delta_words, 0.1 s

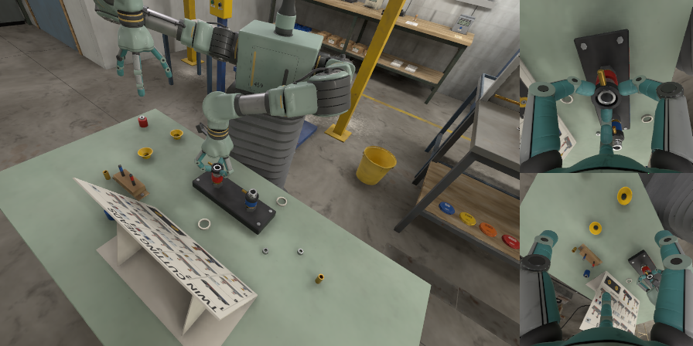R -311 375 732, 0 100 0, 96 0 -29, 142, tips 0 -82 147, 71 41 147, -71 41 147. L -65 582 572, -1 100 1, 27 -1 96, 36, tips 0 26 132, 22 -13 131, -22 -13 132. Base. Camera 685, 10 71 70, 99 -13 0

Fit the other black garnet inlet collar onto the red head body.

R right 0 tipaway 0 L down 7 tipaway 0 close 15t500493497i491505496m509507495 B500500500
